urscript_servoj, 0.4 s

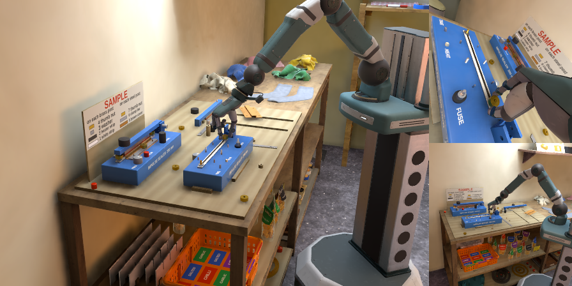R joints 3 35 105 3 0, 655 -12 98, 0 0 -100, 100 -4 0, 15, tips 15 22 125, 24 59 128, 6 44 71. Torso joints 642. Base. Camera 1188 1493 701, -29 -88 -37, -95 31 1
servoj([0.0446, 0.6073, 1.8366, 0.0478, -0.0051])
rq_move(216)
set_thumb([0.015, 0.022, 0.125])
set_index([0.024, 0.059, 0.128])
set_middle([0.006, 0.044, 0.071])
set_torso([0.642])
set_base([0.000, 0.000, 0.0000])

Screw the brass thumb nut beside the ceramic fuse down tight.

servoj([0.0432, 0.6059, 1.8401, 0.0490, -0.0065])
rq_move(255)
set_thumb([0.015, 0.032, 0.125])
set_index([0.016, 0.058, 0.126])
set_middle([0.006, 0.043, 0.074])
set_base([0.000, 0.000, 0.0001])
